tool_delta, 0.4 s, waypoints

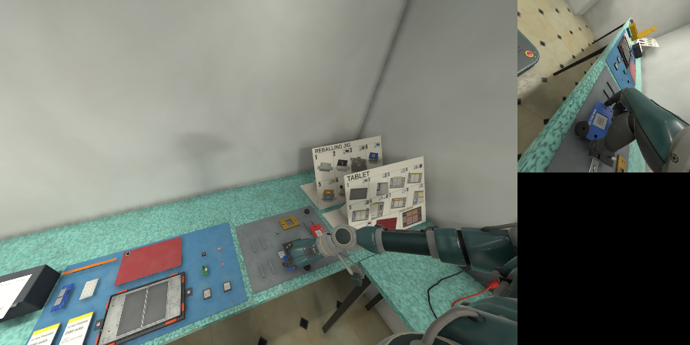R 132 628 313, -15 91 38, -95 -2 -32, 50, tips 15 2 125, 15 91 127, 6 44 67, -10 40 59, -21 40 54. Base. Camera 651, 0 60 80, 100 0 0

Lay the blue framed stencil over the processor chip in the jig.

R496500499500500500486t501525499i501477500m500501496r500501498l500501497 B500500500
